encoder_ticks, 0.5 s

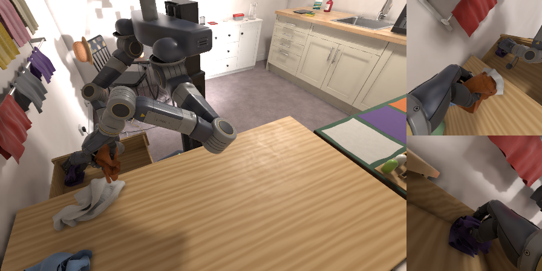R joints -10 53 -113 53 -11 -89 128, 575 1 723, 65 -21 -73, 69 -22 69, 10, tips 14 36 123, 21 60 125, 4 61 125, -13 57 122, -28 58 109. L joints 87 69 -65 118 84 -84 -4, 398 304 983, 1 0 -100, -88 47 0, 12, tips 17 -35 123, 21 -62 125, 4 -61 125, -13 -58 122, -28 -59 109. Torso joints 529. Base. Camera 377 834 1449, -42 -61 -67, -81 59 -3
1939,2650,761,2654,1923,1041,3505,10,14,36,123,21,60,125,4,61,125,-13,57,122,-28,58,109,3042,2832,1307,3389,2998,1094,1999,12,17,-35,123,21,-62,125,4,-61,125,-13,-58,122,-28,-59,109,529,0,0,2048

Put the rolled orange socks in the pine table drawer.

1861,2603,768,2572,1893,978,3552,0,16,45,121,21,55,123,4,59,124,-13,56,121,-28,58,109,3042,2830,1305,3389,2997,1095,1998,0,16,-43,121,21,-57,124,4,-60,124,-12,-57,122,-28,-60,109,530,0,0,2048
